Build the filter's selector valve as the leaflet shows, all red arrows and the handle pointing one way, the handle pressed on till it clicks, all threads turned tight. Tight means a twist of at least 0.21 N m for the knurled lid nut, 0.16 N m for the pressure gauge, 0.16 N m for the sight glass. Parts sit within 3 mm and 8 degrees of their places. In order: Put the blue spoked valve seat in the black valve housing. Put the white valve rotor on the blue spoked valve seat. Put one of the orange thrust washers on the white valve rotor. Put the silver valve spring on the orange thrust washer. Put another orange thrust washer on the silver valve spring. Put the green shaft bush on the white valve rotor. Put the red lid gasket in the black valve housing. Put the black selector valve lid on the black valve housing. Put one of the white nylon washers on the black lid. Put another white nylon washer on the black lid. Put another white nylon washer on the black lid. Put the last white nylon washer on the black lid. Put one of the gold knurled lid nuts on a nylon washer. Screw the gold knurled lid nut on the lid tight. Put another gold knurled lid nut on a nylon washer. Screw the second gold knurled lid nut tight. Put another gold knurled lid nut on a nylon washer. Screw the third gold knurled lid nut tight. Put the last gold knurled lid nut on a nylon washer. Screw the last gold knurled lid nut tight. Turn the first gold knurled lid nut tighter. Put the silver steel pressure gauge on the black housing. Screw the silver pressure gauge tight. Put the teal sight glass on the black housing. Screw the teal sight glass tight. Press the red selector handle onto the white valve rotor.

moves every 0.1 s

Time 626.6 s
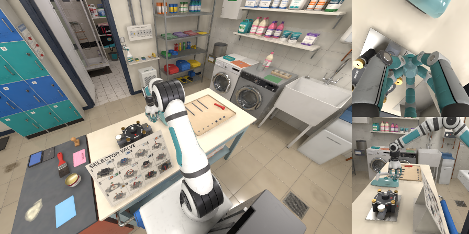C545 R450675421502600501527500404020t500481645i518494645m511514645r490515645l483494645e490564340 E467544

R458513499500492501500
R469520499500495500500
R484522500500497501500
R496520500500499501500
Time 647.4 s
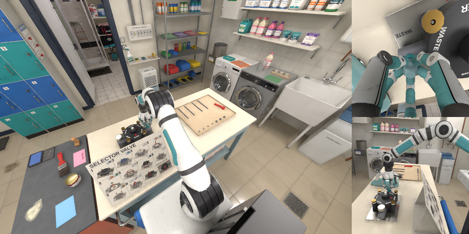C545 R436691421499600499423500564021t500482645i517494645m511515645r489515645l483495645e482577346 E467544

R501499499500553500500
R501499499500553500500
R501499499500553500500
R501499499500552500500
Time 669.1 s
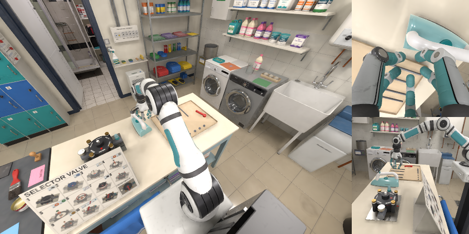C545 R436669421499600500493500600039t500473646i526491646m517522646r484522646l474492646e484567339 E467544

B497464499
B498475499
B499487500
hold
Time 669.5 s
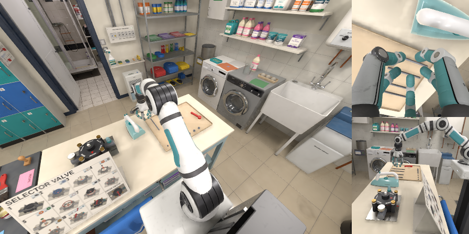C545 R435669421499600499493500600039t500473646i526491646m517522646r484522646l474492646e484567339 E467544

hold
hold
hold
hold
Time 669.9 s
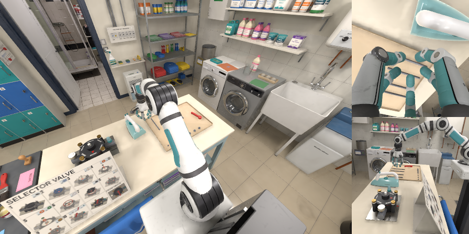C545 R436669421499600500493500600039t500473646i526491646m517522646r484522646l474492646e485567340 E467544

hold
hold
R502498500t500499500i501500500m500501500r499501500l499499500
R507491501t500495500i504499500m502504500r497504500l496498500
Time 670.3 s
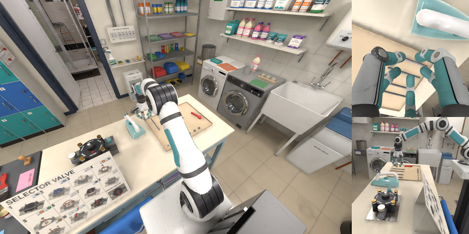C545 R437668421499600500493500600040t500472646i526491646m517522646r484523646l474492646e485567340 E467544

R514484504t500494500i506498500m503506500r496505500l494498500
R529484508500501500500
R542488513500502500500
R550492517500504500500
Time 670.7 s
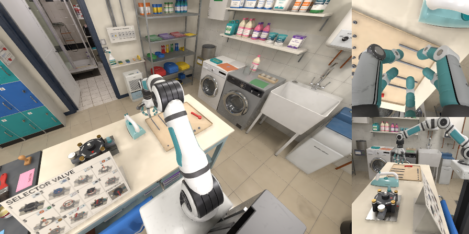C545 R450662426499600500495500600051t500467646i532490646m520527646r480527646l468490646e491563340 E467544

R552494518500505500500
R553497517500505500500
R552499517500506500500
R552500517500506500500
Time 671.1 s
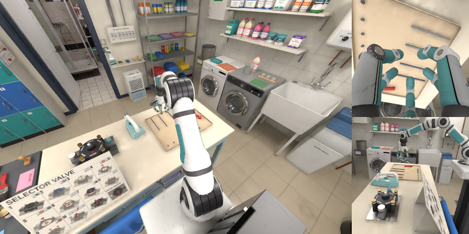C545 R472662434499600500504500600051t500466646i532490646m520528646r480527646l468490646e500562342 E467544

R552501517500506499500
R552502517500505499500
R552503516500505500500
R552504516501506500500
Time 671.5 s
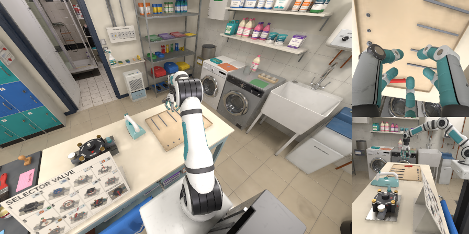C545 R494663441498600500512501599051t500466646i532490646m520528646r480527646l468490646e509565346 E467544

R552505516501506499500
R551506517500506499500
R550507517500506500500
R550508516500506500500
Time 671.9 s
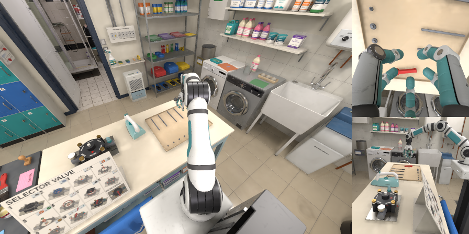C545 R516666449499600500521501598051t500466646i532490646m520528646r480527646l468490646e518570352 E467544

R551509515500505500500
R550512516501505500500
R549515516501506499500
R546520515500506499500
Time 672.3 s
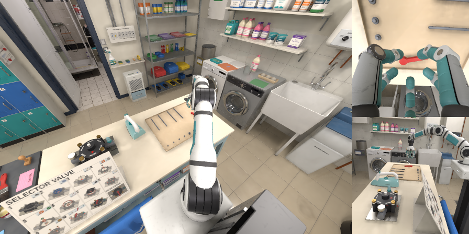C545 R537672457499600500529501596051t500466646i532490646m520528646r480527646l468490646e527581358 E467544

R543526514500506500500
R538533511501505500500
R531539509501505499500
R521544506501504499500
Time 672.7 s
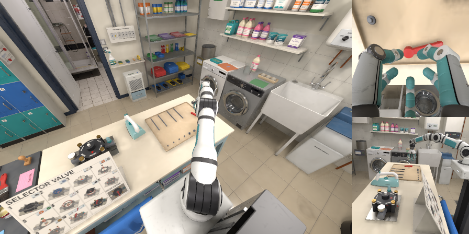C545 R552688462499600499536501593051t500466646i532490646m520528646r480527646l468490646e535599364 E467544

R513545504
R507536501501501500500
R502525499
R499511499
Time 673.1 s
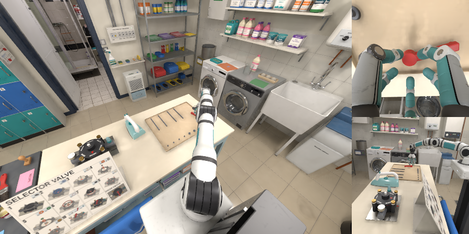C545 R554703463499600500538501593051t500466646i532490646m520528646r480527646l468490646e537612366 E467544

R499503499
hold
hold
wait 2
R499498498
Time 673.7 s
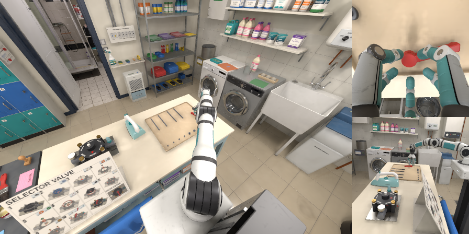C545 R554703463499600500538500593051t500466646i532490646m520528646r480527646l468490646e537613366 E467544

R498498497
hold
hold
hold
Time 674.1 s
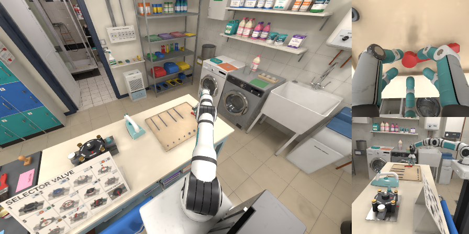C545 R554703463499600500538500593051t500466646i532490646m520528646r480527646l468490646e537612366 E467544

R501504498500501500500
R501510498500502500500
R501515498
R500516498
